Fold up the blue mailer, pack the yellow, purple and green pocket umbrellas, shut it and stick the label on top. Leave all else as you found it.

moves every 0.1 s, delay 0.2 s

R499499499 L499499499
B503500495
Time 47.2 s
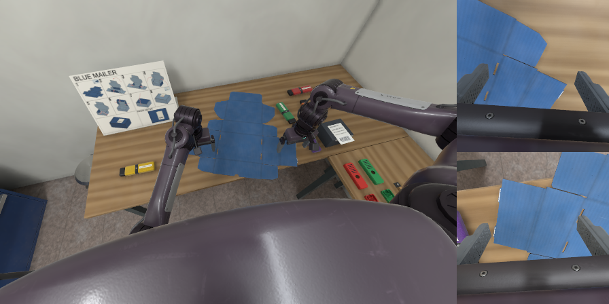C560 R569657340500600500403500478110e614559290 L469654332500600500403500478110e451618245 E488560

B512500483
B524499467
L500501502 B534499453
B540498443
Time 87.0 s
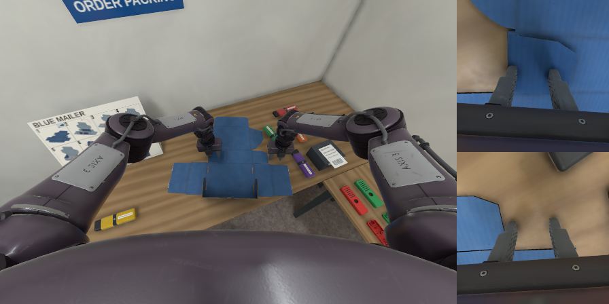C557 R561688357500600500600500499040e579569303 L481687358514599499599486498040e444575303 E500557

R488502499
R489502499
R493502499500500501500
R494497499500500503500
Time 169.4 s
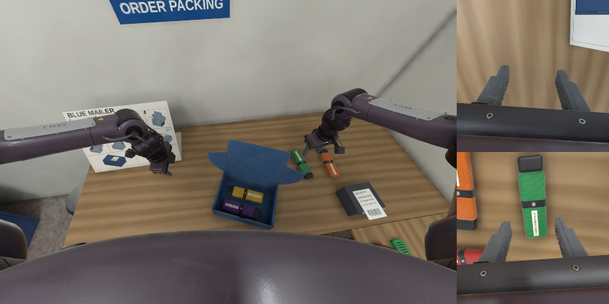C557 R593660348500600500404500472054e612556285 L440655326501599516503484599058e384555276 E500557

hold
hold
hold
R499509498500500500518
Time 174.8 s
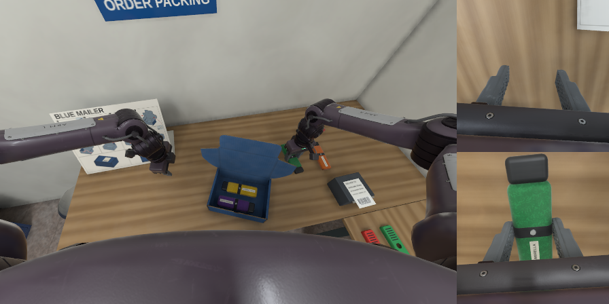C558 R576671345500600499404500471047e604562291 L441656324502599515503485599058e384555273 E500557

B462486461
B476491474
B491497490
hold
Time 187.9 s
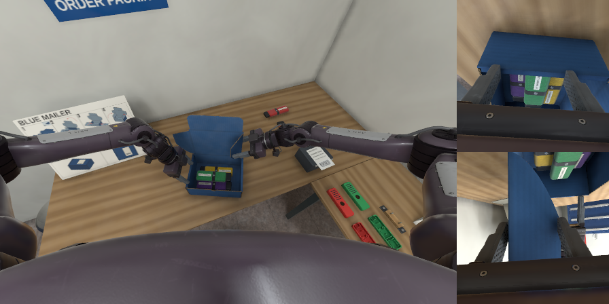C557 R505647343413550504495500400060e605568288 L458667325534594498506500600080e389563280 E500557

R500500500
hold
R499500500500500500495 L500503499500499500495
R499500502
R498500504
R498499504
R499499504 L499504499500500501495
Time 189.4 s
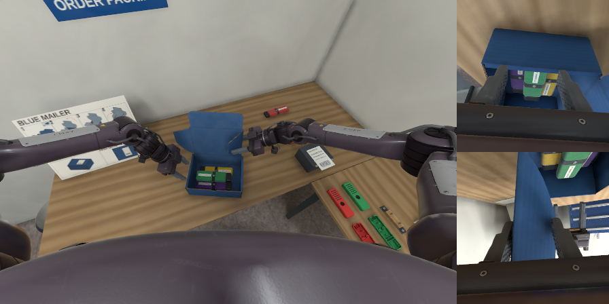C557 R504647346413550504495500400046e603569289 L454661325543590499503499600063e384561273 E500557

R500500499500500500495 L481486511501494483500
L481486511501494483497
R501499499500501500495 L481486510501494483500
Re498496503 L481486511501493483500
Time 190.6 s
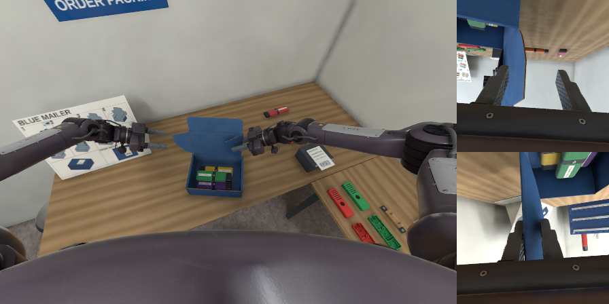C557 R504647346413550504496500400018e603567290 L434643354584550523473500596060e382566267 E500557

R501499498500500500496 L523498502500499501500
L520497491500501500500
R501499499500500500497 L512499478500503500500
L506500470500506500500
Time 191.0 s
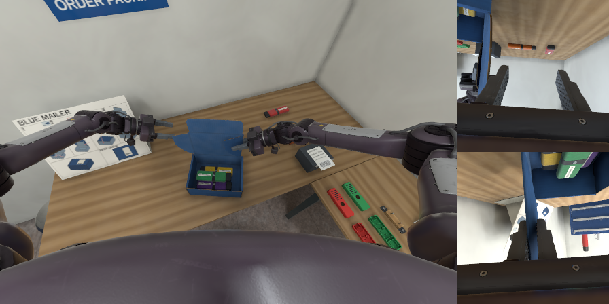C557 R505647346414550504495500400009e603567290 L441642363582550528468500595060e385567272 E500557

L509500468500509500500
L514500470500512500500
L521499475500514500500
L527499482500515500500
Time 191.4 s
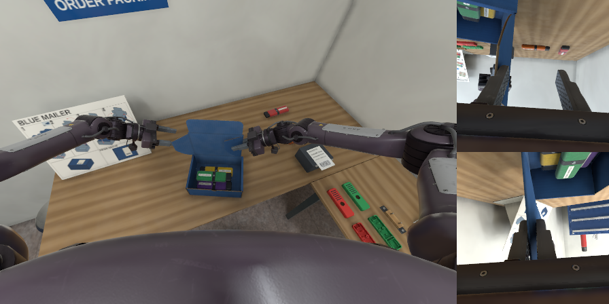C557 R505647346414550503496500400008e603567290 L446642352584550521476500597059e382566268 E500557

L532499489500515500500
L533499495500513500500
L530499499500508500500
L525499501500503500500
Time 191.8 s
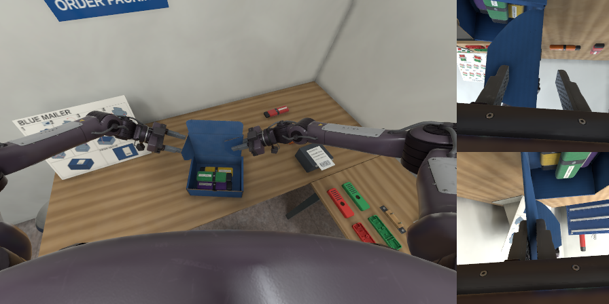C557 R505647346414550503497500400008e603567290 L456642345587550503497500600059e385565274 E500557

L515499501500501500500
hold
hold
L500499499
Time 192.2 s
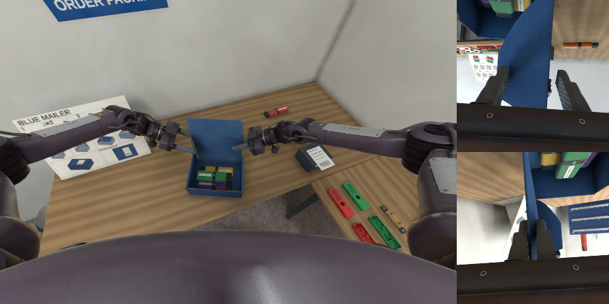C557 R505647346414550503496500400008e603567290 L466642345587550495505500600060e390566279 E500557

R499499498501501500500 L500499498501499500500
R498500495506501500500 L500500494506500500500
R498500491512500499500 L500501489512500499500
R498501487516500499500 L499503486516500499500
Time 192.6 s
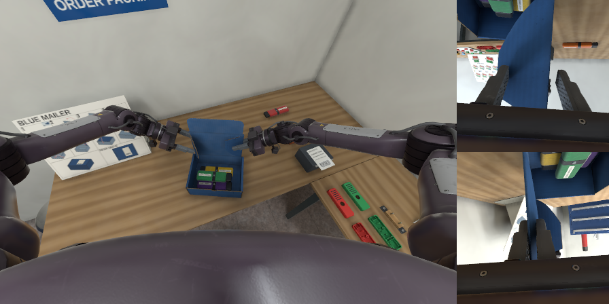C557 R505647346414550505495501400008e603567289 L466642345586550496505498600060e390566279 E500557

R499502486518501499500 L499504485517499499500
R499503486518501499500 L500505485518499499500e488501482
R499503487518500499500 L500506485518500499500
R499505488518500499500 L500507485518500499500
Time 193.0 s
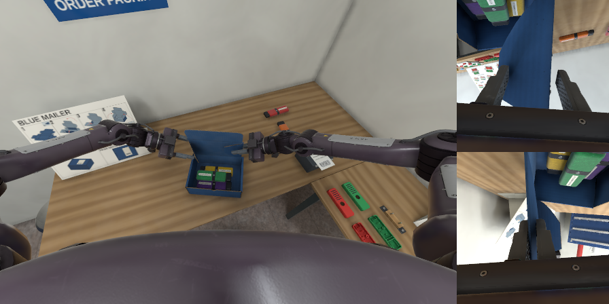C557 R505648341414549517495525403008e608568286 L466644339587549508505475597060e383567270 E500557

R499506488519500499500 L500508486518500498500
R499507487519500499500 L499508486518500498500
R499508488518500500500 L499509487518500499500
R500508489517500500500 L500510489517500499500
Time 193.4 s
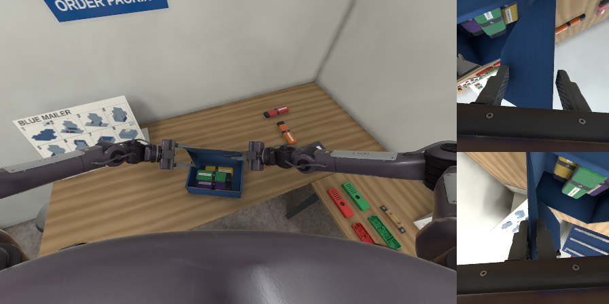C557 R504650337415544530496551414008e611570282 L466647333588543521505449586060e379568262 E500557

R500508490516500499500 L501510490516499499500
R500508492514500499500 L501509492514499499500
R500507493511500500500 L499507493512500499500
R500504496507500500500 L489504497
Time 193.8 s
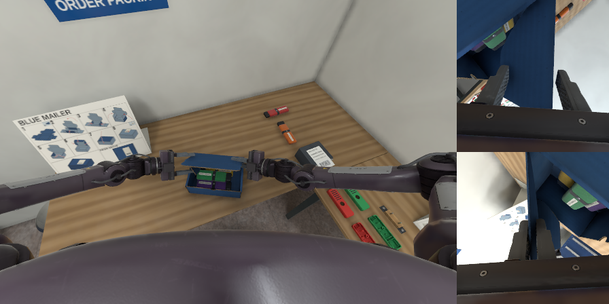C557 R504653333416536540497571430008e611575279 L465652329588536531504429570060e378570258 E500557

L478501500
L470498501
L468497500499498500500
L475494499495494499500
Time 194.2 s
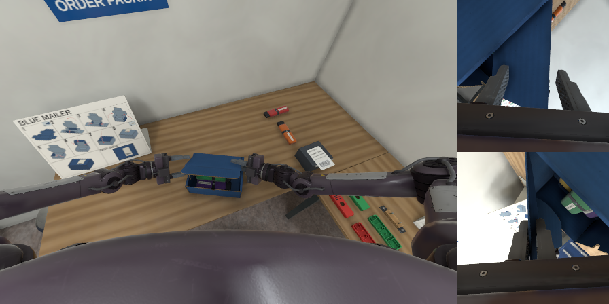C557 R504655332416533543497577436008e611578278 L459654328588532534503424564060e377571255 E500557

L485489497490490499500
L491487496488488499500
L493486496487487499500
L494486495487486500500
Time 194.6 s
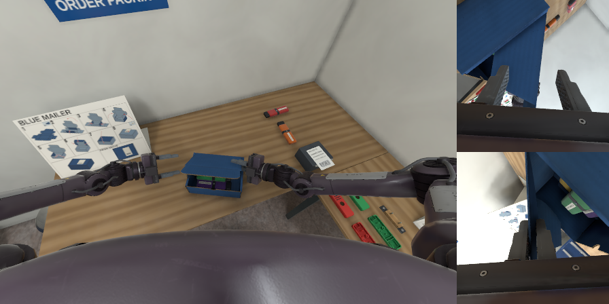C557 R504655332416533543497577436008e611578278 L449650327585535540495431572060e375567250 E500557

L494486495487486500500
L494486496487487499500
L494485496488487499500
L496483495487488501500
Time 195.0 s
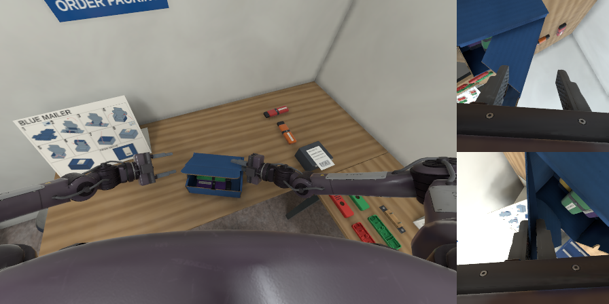C557 R504655332416533543497577436008e611578278 L446645326576543549478446581060e372559242 E500557

L500481495486491503500
L508478495486498507500
L514477495487504511500
L517477495488508512500
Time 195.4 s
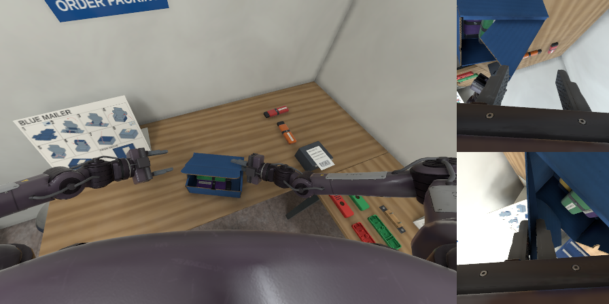C557 R504655332416533543497577436008e611578278 L445637324566556550466463586060e370552236 E500557

L518478495489510512500
L521479495489510512500
L524482496489509513500e508509544
L532486496490509513500
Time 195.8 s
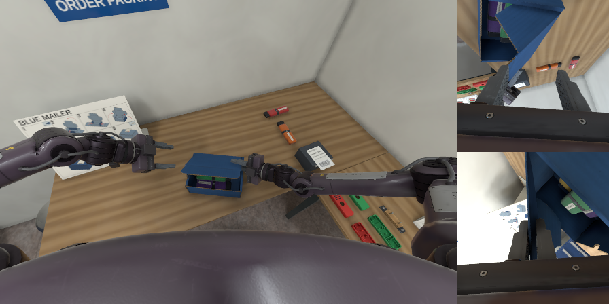C557 R504655332416533543497577436008e610578278 L452627322559574531482474595060e370552239 E500557

R501500499 L539491497490508513500
L546497497489507513500
L549501498490506512500
L543504498492504510500e543500556
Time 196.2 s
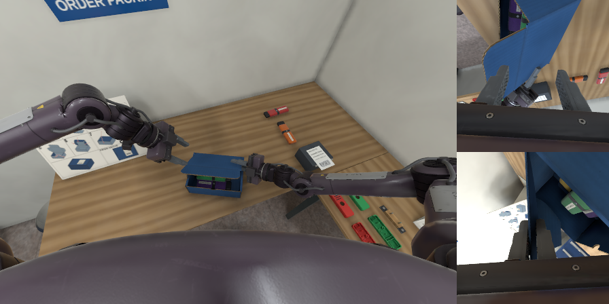C557 R504655332416533543497577436008e611578278 L467622321546588511498488599060e376556261 E500557

L532507497494503507500e536492540
L517513497497502504500e521496521
L506516497e508503507
L500511497
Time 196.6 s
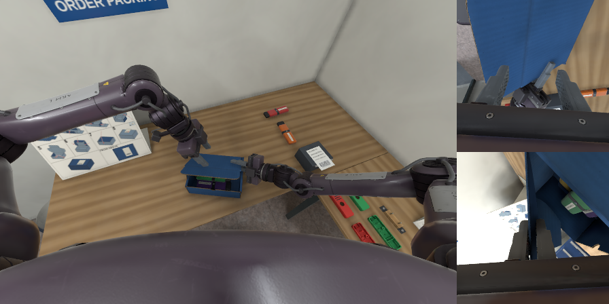C557 R503655331415532542497577436008e610578277 L483625321535594499505500600060e393556286 E500557

hold
L500500499
hold
L501500498500500500495
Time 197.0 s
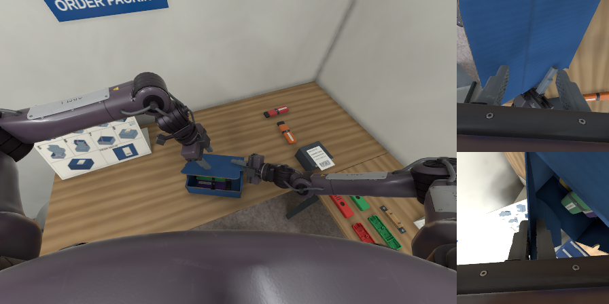C557 R504655331415532542497577436008e611578277 L484629320534594498505500600060e395557287 E500557

L499505493500502500500
L498512487501503500500
L498517485505501500500
L498520486508499499495
L498521488511497499500
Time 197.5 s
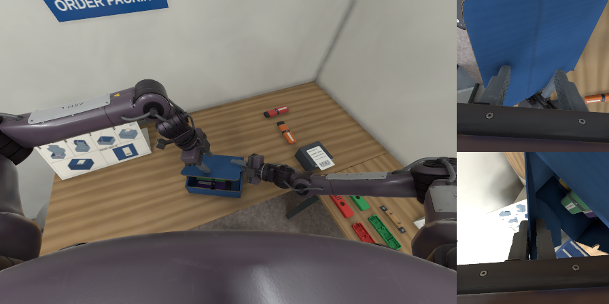C557 R504655331415533542497577436008e610578277 L483632317534594499507498600055e394558286 E500557

L498520492514495499500
L499518497516494499500
L500516500516494499500
L501514503516494498500
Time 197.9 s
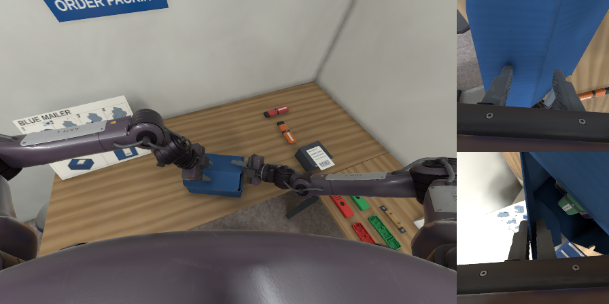C557 R504656331416533542499577436008e610578278 L483640313535592518502481598050e389563280 E500557

L501512506516494498500
L501511509515495499500
L501511511513496499500e499508494
R499498499499500502500 L501511513510496499500
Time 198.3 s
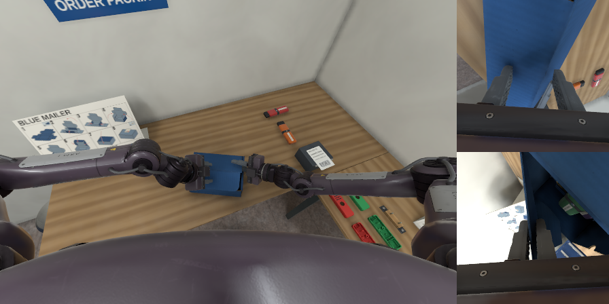C557 R504655332416533543498577437008e610578278 L483646315535584542493458591050e385568273 E500557

L501510513508497499500
L500507509
R499498497 L499504504502499500500
L499503501501499500497
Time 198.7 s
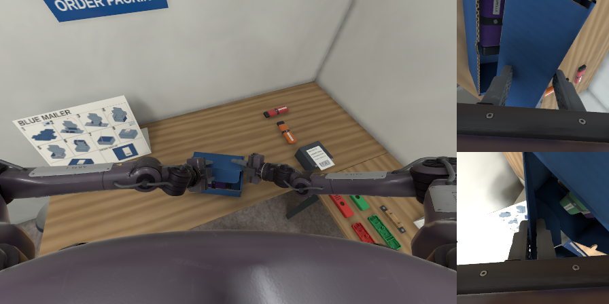C557 R504655332416533543498577436008e610578278 L484649320534577554489447584051e385571271 E500557

L499503500500499500496
L499502500499500500508
hold
hold
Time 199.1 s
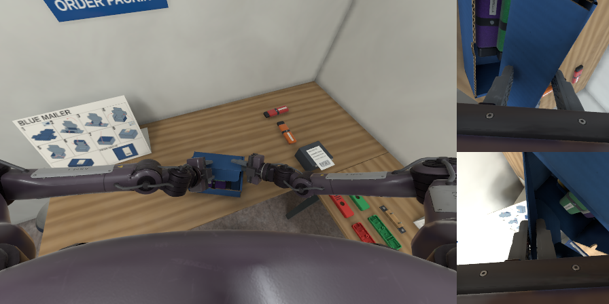C557 R504655332416533543497577436008e610578278 L484649320533577555488446583048e385572271 E500557

L500499499500500500500
hold
hold
hold
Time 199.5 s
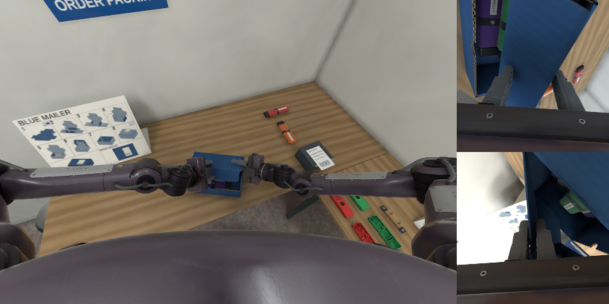C557 R504655332416533543497577436008e610578278 L484649320533577554488446583050e385572271 E500557

L500499499
hold
hold
L500500499
R500500498500500500537 L500500499500500500504
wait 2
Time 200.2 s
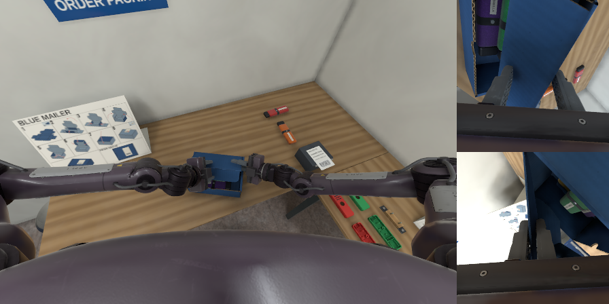C557 R504655332416533543497577436008e610578277 L484649320533577554488446584050e385572271 E500557

R499499499
hold
hold
hold
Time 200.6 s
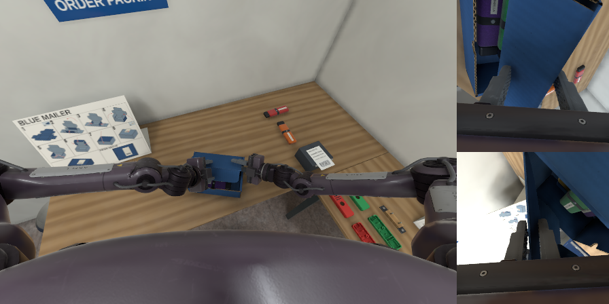C557 R504655331416533543497576436021e610578278 L484649320533577554488447584054e385572271 E500557

hold
hold
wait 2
R507499498
R517499497500501500500
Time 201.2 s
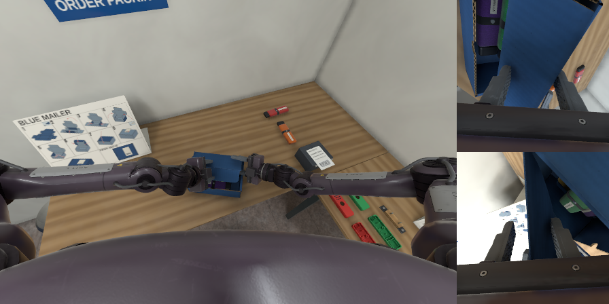C557 R504655332416533542497577436045e610578278 L484649320533577554488446584054e385572271 E500557

R526499496500503501500
R531499495500503501500
R532498494500502500500
R533496494499502500500
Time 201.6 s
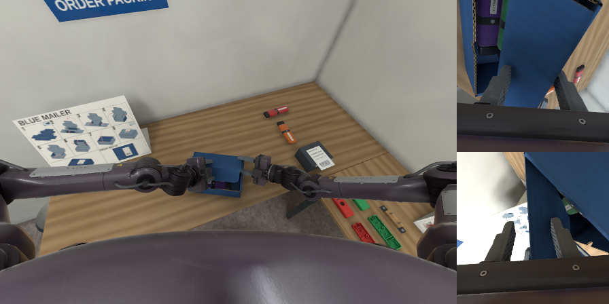C557 R512655331417532545495576436045e614577274 L484649320534577554488446584054e385572271 E500557

R530494494496502500500
R524492494494501501500
R514493496496500501500e507488494 L500505499498501500500
R505496498 L500514499494503501500
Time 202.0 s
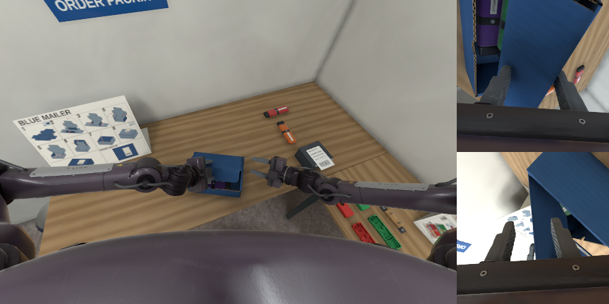C557 R526653329418534546493574433045e621572267 L483649320533577554488446584054e385572271 E500557

L499518498491504501500
L499516497490504501500
L499513496488505501500
L499511495486505502500
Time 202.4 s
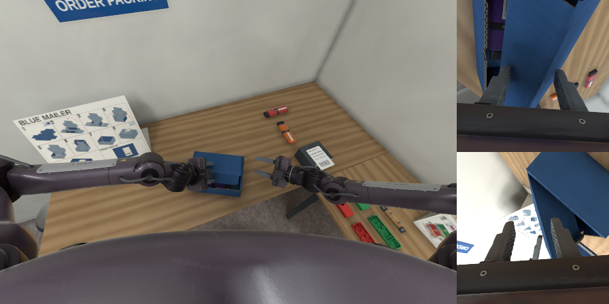C557 R528652328418534545492572431045e623569265 L483654319535582545493455589054e386572273 E500557

L499508492485505502500
L499506489485505502500
L498505484486505502500
L498505481489504501500
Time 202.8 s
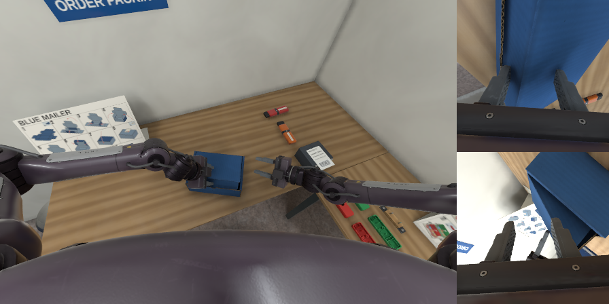C557 R528652328418534545493572431045e623569265 L483658317536590525500473596054e389572277 E500557

L498507484492503501500
L498510490494502501500
L499512496496501500500
L500512499498501500500
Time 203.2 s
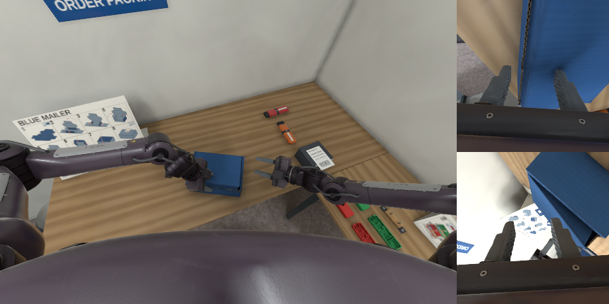C557 R528651328418534545493572431045e623568264 L482661311535593509506488599054e391572279 E500557

L500510500499501500500
L499510500
L499507499499500500500e504500504
hold
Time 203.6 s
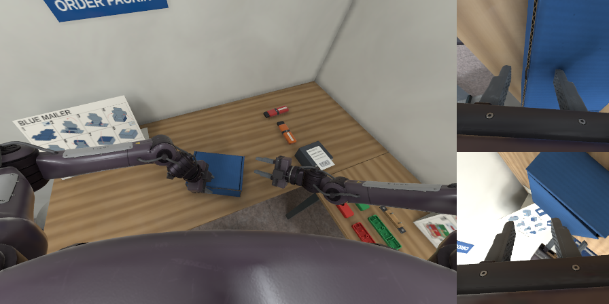C557 R528652328418534545493572431045e623569264 L483666310535593506507491599054e393574280 E500557

L500500500
hold
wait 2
R511501499501500499500 L496489499
R524502500503501497500 L492478498
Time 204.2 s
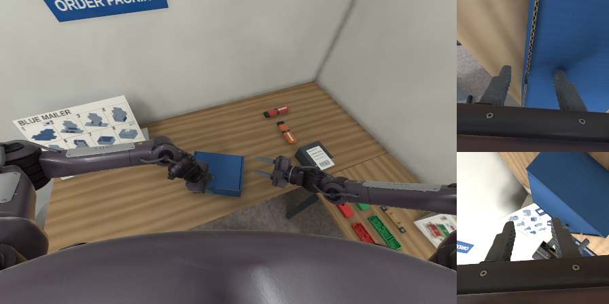C557 R528651328418534545493572431045e623568265 L482667310535594505507492599054e394574281 E500557

R537504499505501496500 L490471498
R547505499506501496500 L491467497
R551506500507501495500 L494458498
R552506502507501495500 L497451499
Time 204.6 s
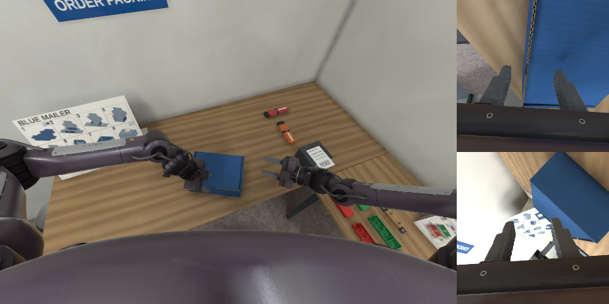C557 R538653328419535547495575434045e625566260 L480660310535593505507492599054e390570279 E500557

R552507501507501495500e503496493 L499448500
R552506501507501495500 L499449500
R552506501507501495500 L500458499e500480504
R552507500506501495500 L500471498
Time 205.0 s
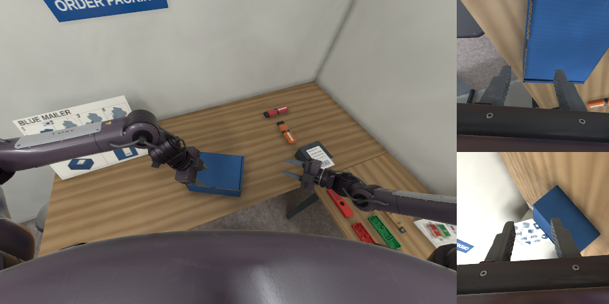C557 R561656329423536552499582443045e628564254 L478639310535593505507492599054e386562278 E500557

R552506501507501495500 L499485499
R552506501507501495500
R551506500507501495500
R551506501507502495500
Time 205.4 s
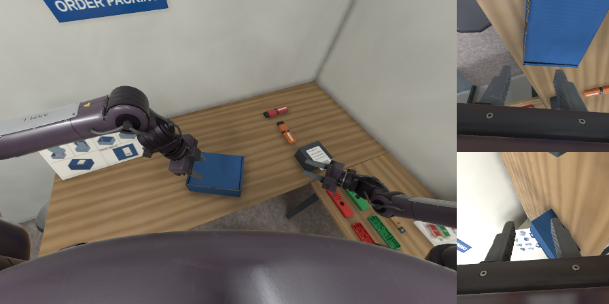C557 R585659330426536557505587451045e628565252 L478626310535594505507492599054e386556278 E500557

R550506501507502495500
R547505501507501495500
R538504501505501496500
R527503499503501497500
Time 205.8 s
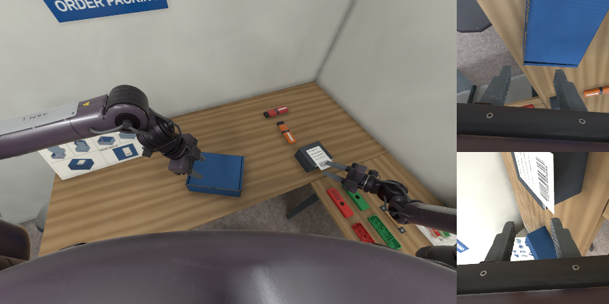C557 R607662331430535562511591461045e625574252 L478626310535594505507492599054e386556278 E500557

R514501499502501498500
R504500499e494510502
hold
hold
